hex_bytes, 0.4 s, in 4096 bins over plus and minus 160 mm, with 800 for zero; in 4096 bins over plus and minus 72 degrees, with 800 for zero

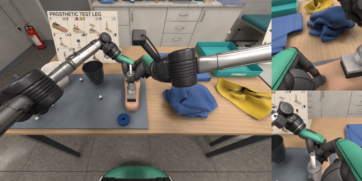R -16 282 304, -62 78 13, 21 0 98, 36, tips 15 21 124, 24 72 126, 6 72 125, -10 40 66, -21 39 60. L -24 406 404, 9 88 -46, -98 1 -18, 0, tips 23 -44 124, 16 -52 126, 6 -44 65, -10 -43 58, -22 -41 52. Base. Head 0 42. Camera 1266, 0 77 64, 100 0 0

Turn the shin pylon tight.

7F57FF7F487488C7859E6800800800800800800800800800800800800800800800800800800800800800FEC800800800800800800800800800800800800800800800800800800800800
